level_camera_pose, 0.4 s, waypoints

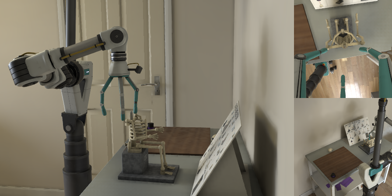R -107 253 1229, 0 100 0, -78 0 -63, 125, tips 0 -67 200, 61 34 200, -61 35 200. Camera 485, 0 16 99, 100 3 0
R473563557500600500422500437125t500500500i500500500m500500500

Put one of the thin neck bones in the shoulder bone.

R474558557500600500422500437127t500497500
